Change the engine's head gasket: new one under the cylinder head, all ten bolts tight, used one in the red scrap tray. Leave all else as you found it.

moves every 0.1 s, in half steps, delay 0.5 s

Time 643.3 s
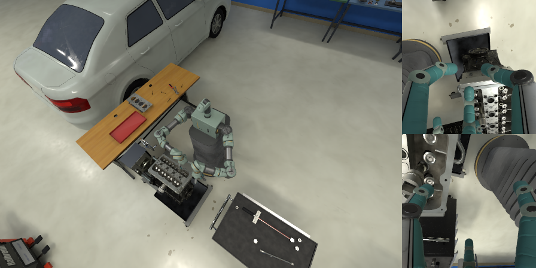C559 R424884397514599505574486565139t500431651i571541647m429541647e370831448 L456877355493598482476481405045t500530646i526485646m474485647e525842358

R562498481t500504502
R560500494t500509504
R521500510t500511505
R476496523t500503501
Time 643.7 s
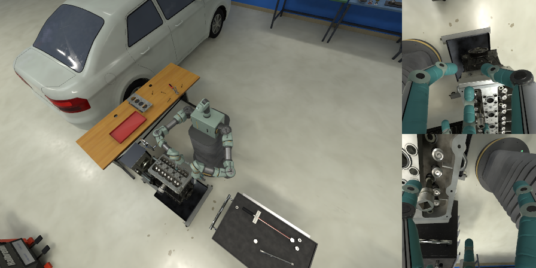C559 R422884394514599506575486564142t500414645i571541647m429541647e371831447 L455877354493598483476481405045t500530646i526485646m474485647e525842358

R445496532t500499500
R439496535t500498499
R434498527
R435496513t500488496
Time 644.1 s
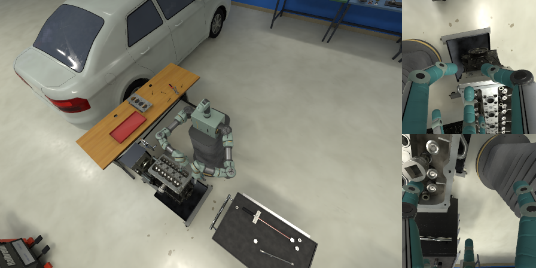C559 R432885392514599506575486564142t500419647i571541647m429541647e377830441 L456877354493598482476481405045t500530646i526485646m474485647e525842358

R469496493t500484494
R520498482t500493497
R556498474t500500499
R563498471t500503501
